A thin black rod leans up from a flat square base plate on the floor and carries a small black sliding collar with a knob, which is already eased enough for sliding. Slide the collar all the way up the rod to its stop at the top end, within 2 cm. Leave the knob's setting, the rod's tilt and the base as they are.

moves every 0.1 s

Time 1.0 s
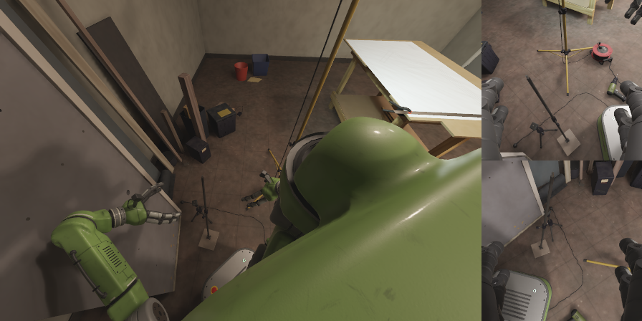C554 R514664332447577535558502582126t518426647i518574647m482574647r482426647e509634246 L425651313559559554561510422126t518574647i518426647m482426647r482574647e438638226

R501500499 L501499499t500499500i500501500m500501500r500499500
L501505501499498500500t500494500i500506500m500506500r500494500
L501513504498496501500t500488500i500512500m500512500r500488500
L502523507496493502500t500489500i500512500m500512500r500488500
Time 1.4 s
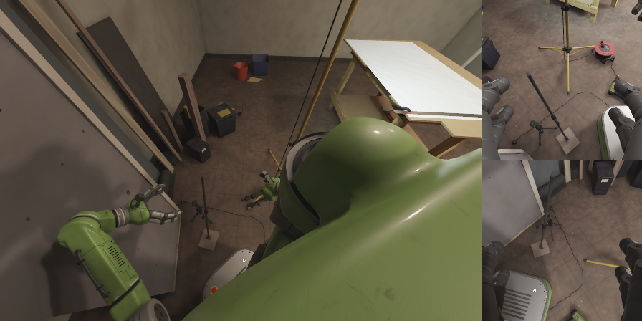C554 R514664332447578535558502582126t518426647i518574647m482574647r482426647e509634246 L425655315557561555565509424113t518565647i518435647m482435647r482565647e439639226

L504533510495490502500t500491500i500511500m500511500r500489500
L505539512494487502500t500494500i500511500m500511500r500489500
L504542513493486502500t500495500i500511500m500511500r500489500
L504544513493486503500t500495500i500511500m500511500r500489500
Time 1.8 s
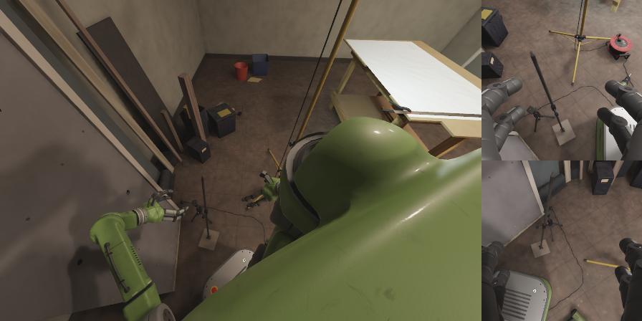C554 R514664332447578535558502582126t518426647i518574647m482574647r482426647e509634246 L426673320545568558577503437091t518556647i518449647m482449647r482551647e443642223

L504544513493486503500t500493500i500511500m500511500r500489500
L504543514493485503500t500492500i500511500m500511500r500489500
L504544514493485503500t500491500i500505500m500505500r500495500
L504543514493486503500t500491500i500505500m500505500r500495500
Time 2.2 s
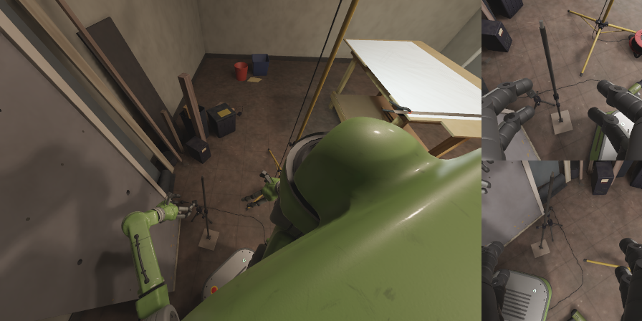C554 R514664332447578535558502582126t518426647i518574647m482574647r482426647e509634246 L427693327530576558589500454071t518546647i518459647m482459647r482541647e445643223

L504544514493486503500t500491500i500504500m500504500r500496500
L504539513494487503500t500501500i500501500m500501500r500499500
L503533510495489502500t500493499i500516497m500516497r500484497
L503525507496491502500t500497500i500501500m500501500r500499500
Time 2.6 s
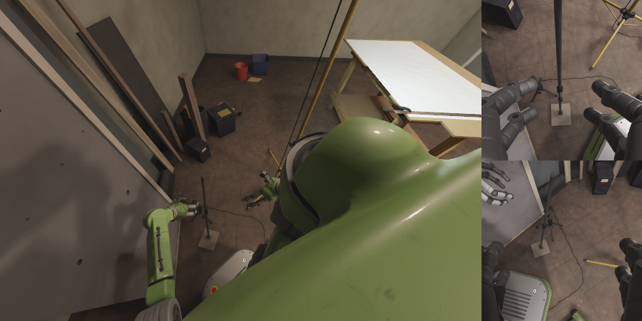C554 R514664332447578535558503582126t518426647i518574647m482574647r482426647e509634246 L428709332517582554595500470055t518539647i518468646m482468646r482532646e445643227

L502517505497494502500t500492499i500509499m500509499r500491499
L501509503499496501500t500499500i500494501m500494501r500506501
L501503501
hold
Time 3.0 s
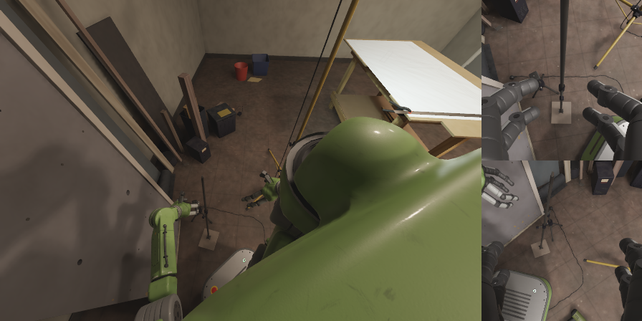C554 R514664332447578535558503582126t518426647i518574647m482574647r482426647e509634246 L428713333514583554597500475055t518536646i518465647m482465647r482535647e445643229

hold
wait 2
L500500499
R500502499 L500502499e500503500
R500506499e500507500 L500506499e500508500
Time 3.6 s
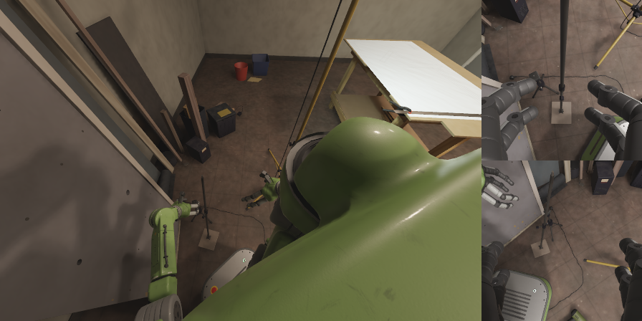C554 R514664332447578535558503582126t518426647i518574647m482574647r482426647e509634246 L428713333514583554597500475057t518536647i518463647m482463647r482536647e445643229

R500511500e500512500 L501511499e500513500
R500515500e500516500 L501515500e500517500
R501519499e500520500 L500519500e500520501
R501523499e499522500 L500522499e500522501
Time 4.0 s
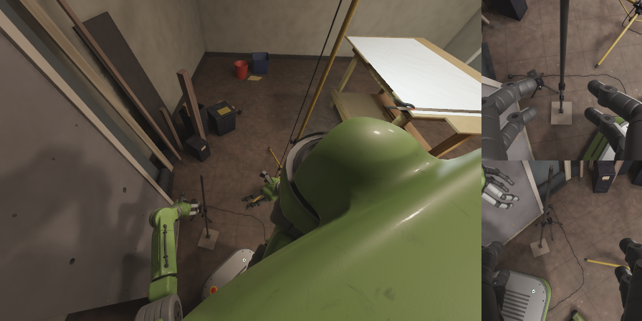C554 R514664332447578535558503582126t518426647i518574647m482574647r482426647e509634246 L428713333514583554597500475057t518536647i518463647m482463647r482536647e445643229

R500526499e499523499 L500526499e500522501
R500526499e500523499 L500526499e499522502
R500524500e500522500 L500524500e500522501
R500521499e500522500 L500521500e500523500
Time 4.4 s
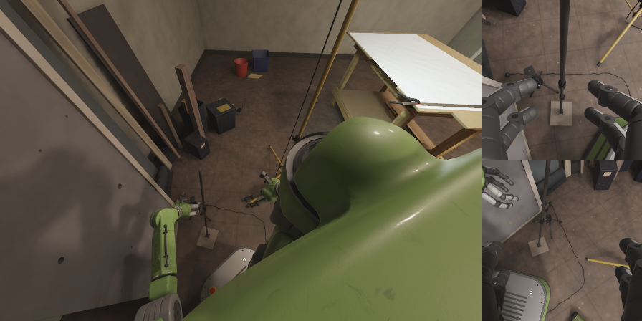C554 R514666332447577535557503582126t518426647i518574647m482574647r482426647e509633246 L428715333514583554597500475057t518536647i518463647m482463647r482536647e445642229

R500520499e500522500 L501520499e500523500
R501520499e500522500 L501520499e500522500
R501521499e500521500 L501521499e500521500
R500522499e500521500 L500521499e500521501
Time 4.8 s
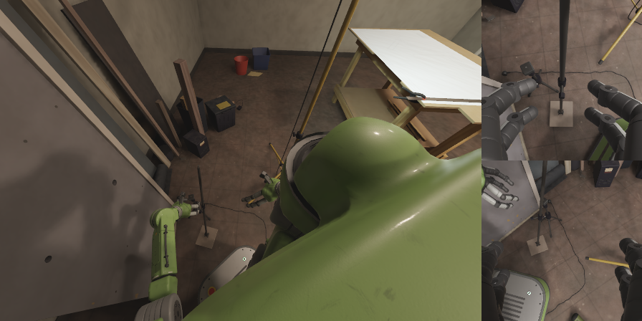C554 R514666332447577535558503582126t518426647i518574647m482574647r482426647e509633246 L428715333514583554597500475057t518536647i518463647m482463647r482536647e445642229

R500520499e500521500 L500520499e500521500
R500519499e500521500 L500520499e500521500
R501521499e500521500 L500521500e500521501
R501522500e500521500 L500521500e500522501
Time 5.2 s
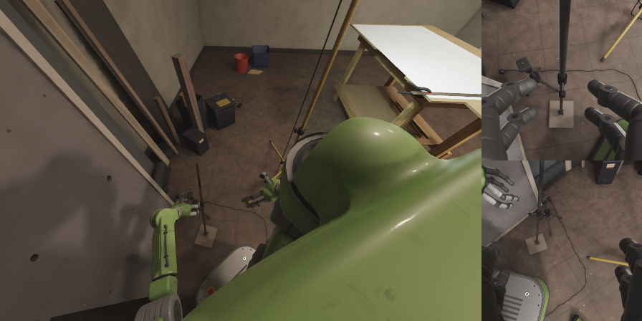C554 R514666332447577535558503582126t518426647i518574647m482574647r482426647e509633246 L428715333514583554597500475057t518536647i518463647m482463647r482536647e445642229

R500521500e500521500 L500520500e500522500
R500520499e500522500 L501520499e500522500
R500519499e500522500 L501520499e500522500
R500521499e500522500 L500521499e500522500
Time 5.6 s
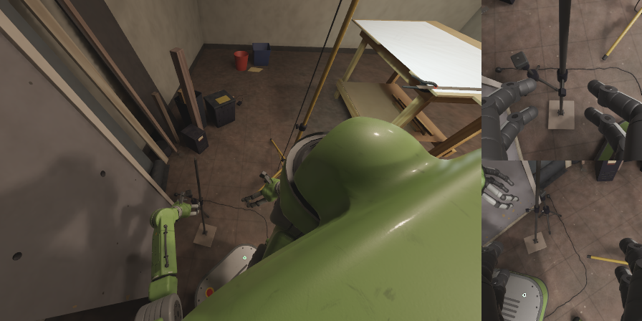C554 R514665332447577535558503582126t518426647i518574647m482574647r482426647e509633246 L428714333514583554597500475057t518536647i518463647m482463647r482536647e445642229

R500521499e500522500 L500520499e500521500
R501521499e500521500 L500521499e500521500
R501520500e500520500 L500520500e500521501
R500521500e500521500 L500520500e500521501
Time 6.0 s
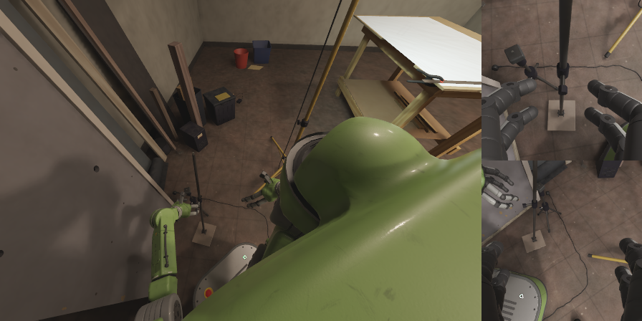C554 R514666332447577535558503582126t518426647i518574647m482574647r482426647e509633246 L428714333514583554597500475057t518536647i518463647m482463647r482536647e445642229

R500520499e500521500 L501519500e500521500
R500516499e500521501 L501516499e500521499
R500511499e500517501 L500511499e500518499
R501506499e500510501 L500507499e500511500
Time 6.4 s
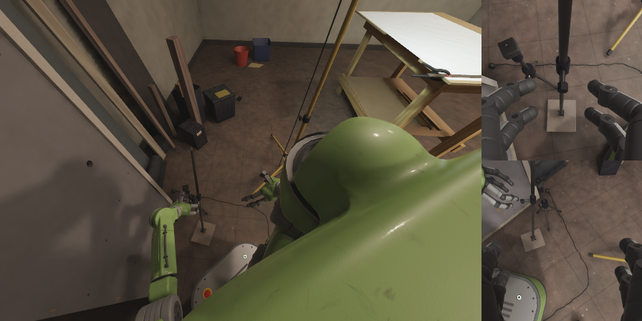C554 R514664332447577535558503582126t518426647i518574647m482574647r482426647e509634246 L428713333514583554597500475057t518536647i518463647m482463647r482536647e445643229

L500502500
hold
R500501500
hold
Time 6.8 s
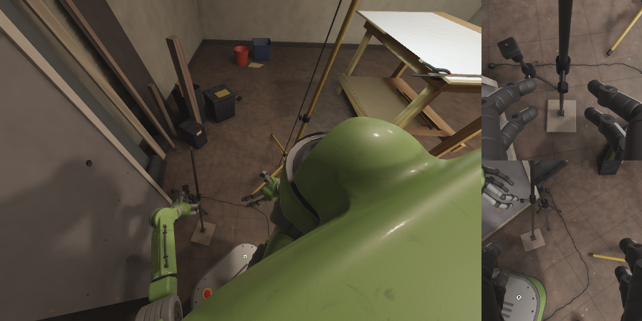C554 R514664332447577535558503582126t518426647i518574647m482574647r482426647e509634246 L428713333514583554597500475057t518536647i518463647m482463647r482536647e445644229

hold
L502509506
L504518512t500497500i500503500m500503500r500497500
L505525517t500496499i500506499m500506499r500494499
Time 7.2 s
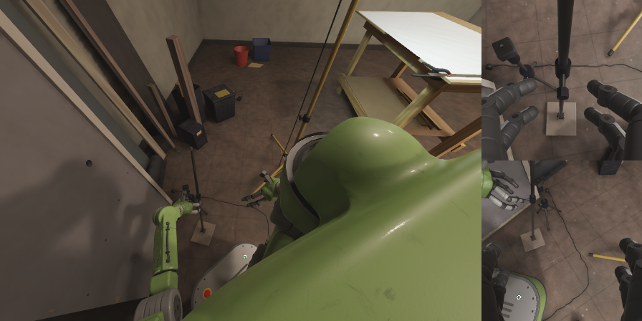C554 R514664332447578535558502582126t518426647i518574647m482574647r482426647e509634246 L429718337514583554597500475054t518535647i518465647m482465647r482535647e444643232

L506529519499500500500t500489498i500517497m500517497r500483497
L505527517t500496500i500503500m500503500r500497500
L504521514t500495500i500507499m500507499r500493499
L503515509t500486497i500518495m500518495r500482495
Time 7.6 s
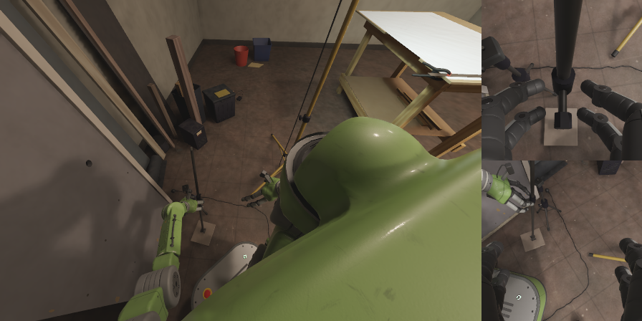C554 R514664332447578535558503582126t518426647i518574647m482574647r482426647e509634246 L431729344514584553597500475036t518527646i518475645m482475645r482525645e442639245

L502509505t500501501i500499501m500499501r500501501
L501504502t500503501i500494502m500494502r500506502
Lt500506502i500490503m500490503
Li500496501
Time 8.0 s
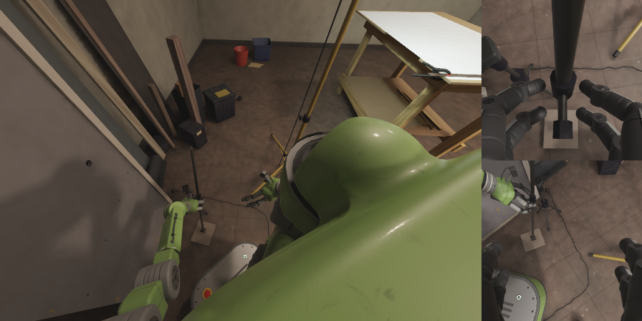C554 R514664332447578535558503582126t518426647i518574647m482574647r482426647e509634246 L432731345514584553597500475037t518527646i518474646m482474646r482526646e441637249

Lt500498500i500502500m500502500r500498500
Lt500492500i500509500m500509500r500491500
Lt500488500i500512500m500512500r500489500
Lt500497500i500502500m500501500r500499500
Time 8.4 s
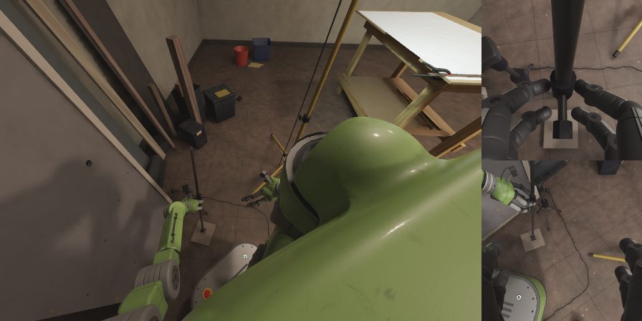C554 R514664332447577535558503582126t518426647i518574647m482574647r482426647e509634246 L432731345514584553597500475023t518520647i518481647m482482647r482518646e441637249

Lt500492497i500512496m500511496r500489496
L500500500t500480491i500528486m500526487r500473487
Lt500470483i500541474m500540475r500460475
Lt500470483i500541474m500531480r500470480
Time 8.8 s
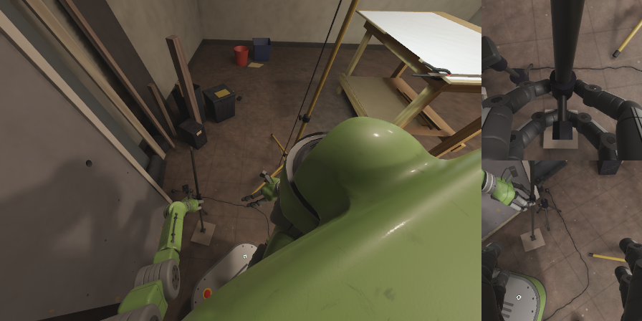C554 R514664332447578535558503582126t518426647i518574647m482574647r482426647e509634246 L432731345514584553597500475019t518518645i518483645m482495640r482505640e441637249

Lt500468482i500543473m500529481r500472481
Lt500469483r500472482
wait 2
L500494500
L500489502
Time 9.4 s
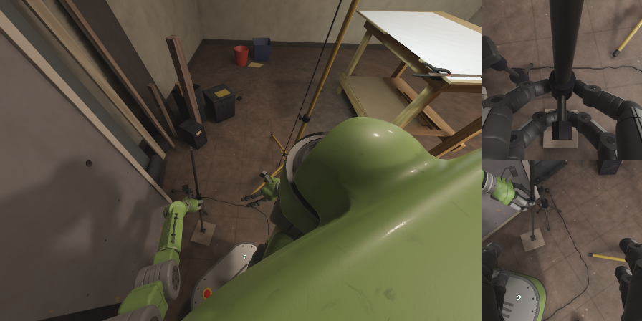C554 R514664332447578535558503582126t518426647i518574647m482574647r482426647e509634246 L432730345514584552597500475019t518517645i518482646m482496641r482505641e441637249

L501478506
L502468508
L502456510
L502449512501500499500
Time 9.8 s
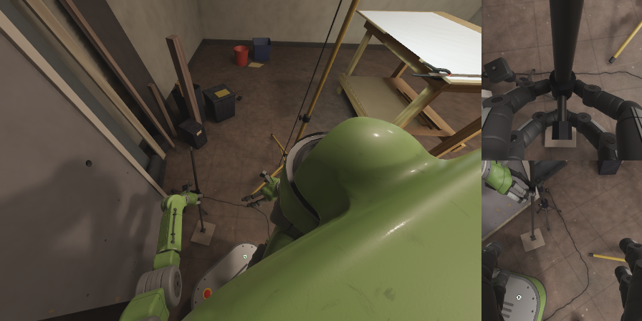C554 R514664332447578535558503582126t518426647i518574647m482574647r482426647e509634246 L433716349514584553597500475019t518518645i518483646m482496641r482505641e443638246

L503448513
L503449513
L503449513
L502449513
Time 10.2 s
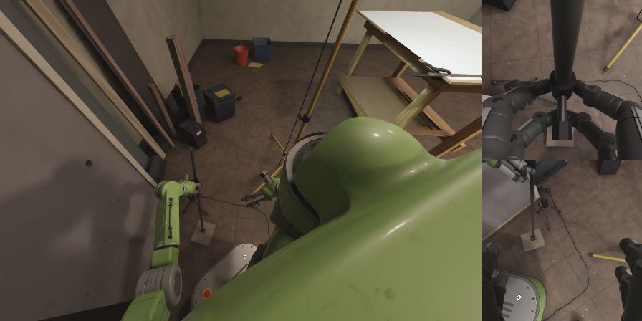C554 R514664332447578535558503582126t518426647i518574647m482574647r482426647e509634246 L434695355514584553597500475019t518518645i518483646m482496641r482505641e443637246

L502448513
L503448513
L503449513
L503450513
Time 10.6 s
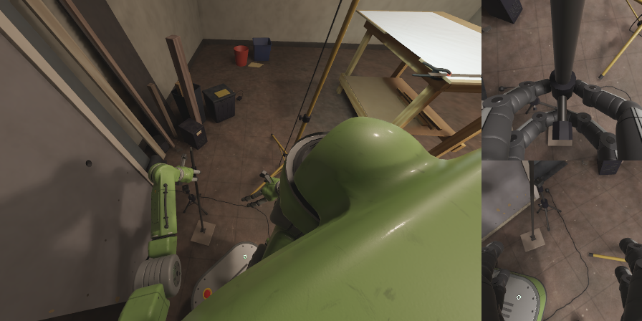C554 R514664332447578535558503582126t518426647i518574647m482574647r482426647e509634246 L436674361514584553597500475019t518518645i518483646m482496641r482505641e443632252

L502454512
L502458510
L502467507
Re500499500 L501475505e499495511
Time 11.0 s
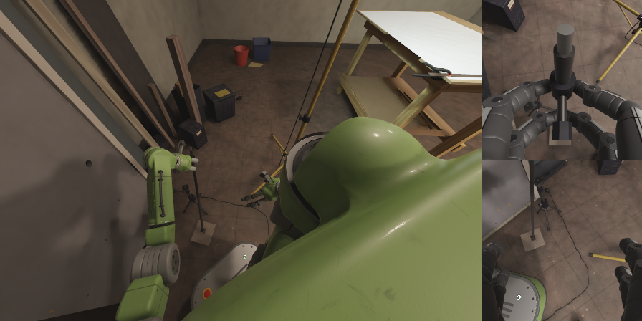C554 R514664332447578535558503582126t518426647i518574647m482574647r482426647e509634246 L437659365514584553597500475019t518518645i518483646m482496641r482505641e442626258

L501481503
L500485502
L500489501
L500492500
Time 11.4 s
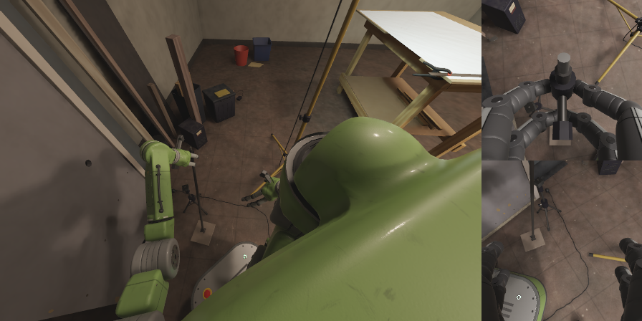C554 R514664332447578535558503582126t518426647i518574647m482574647r482426647e509634246 L437654367514584553597500475019t518518645i518483646m482496641r482505641e442624261

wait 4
L500496498
L500495497
hold
hold
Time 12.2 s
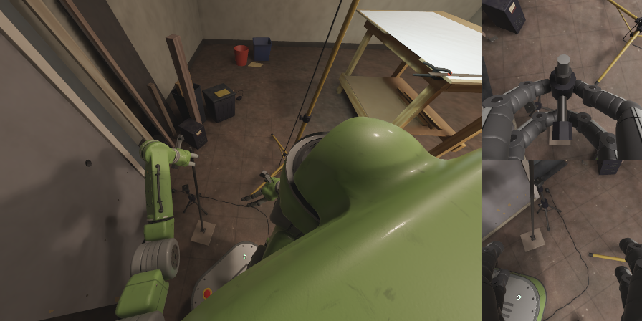C554 R514664332447578535558503582126t518426647i518574647m482574647r482426647e509634246 L437654366514584553597499475019t518518645i518483646m482496641r482505641e442624261

hold
L500498499t500483493i500525489m500516491r500484491
Lt500501500i500501500m500501500r500499500
Li500499500m500499500r500501500
Lt500501500i500499500m500499500r500501500
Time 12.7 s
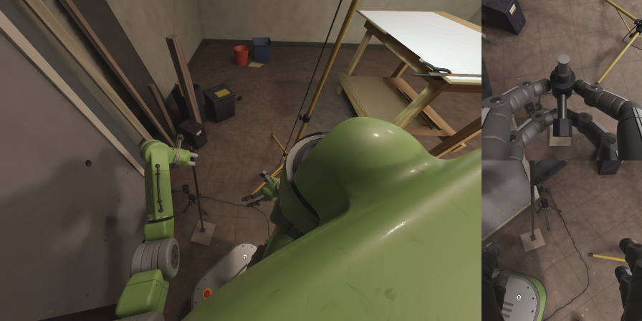C554 R514664332447577535558503582126t518426647i518574647m482574647r482426647e509634246 L437653367514583553597499475024t518520646i518480647m482493642r482507642e442624261

R500499499 Lt500501499i500499499m500499499r500501499
Lt500502500i500499500m500498500r500502500
Lt500509501i500492500m500485503r500514503
Li500492500m500483504r500517504
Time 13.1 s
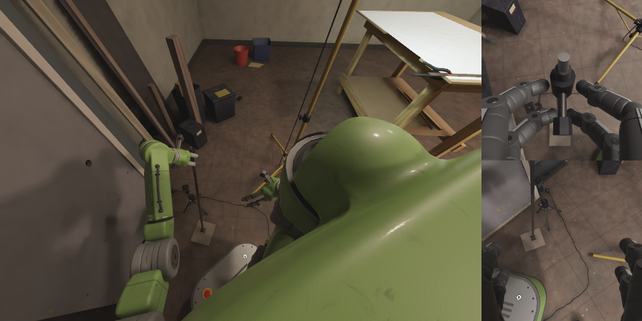C554 R514664332447578535558503582126t518426647i518574647m482574647r482426647e509634246 L437653367514584553597499475034t518526646i518476646m482485643r482515643e442624261

Lt500505500i500494500m500484503r500515503
Lt500501500m500490502r500509502
Lr500505501
Lm500497501r500503501
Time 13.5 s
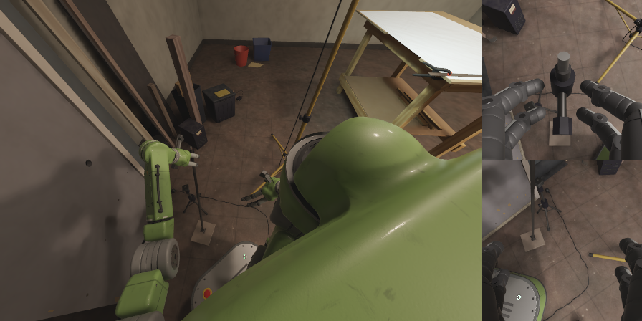C554 R514664332447577535558503582126t518426647i518574647m482574647r482426647e509634246 L437653367514584553597499475040t518528646i518472646m482473646r482527646e442624261

L500495497t500506500i500494500m500493500r500508500
L499489493t500511500i500488500m500488500r500513500
L497482488t500511500i500488500m500488500r500512500
L495475484t500507500
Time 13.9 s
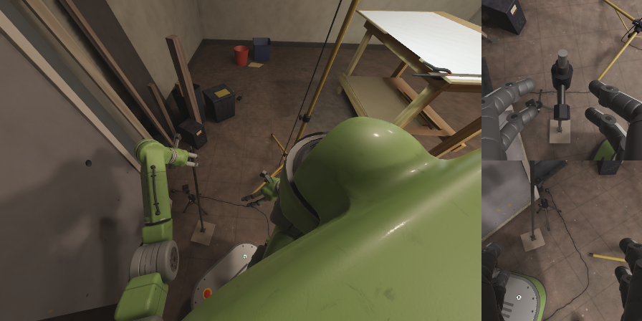C554 R514664332447577535558503582126t518426647i518574647m482574647r482426647e509634246 L436648363514583553597499475062t518539646i518461646m482462646r482538646e442624260

L495470481
L495468479
L495470480
L496474483
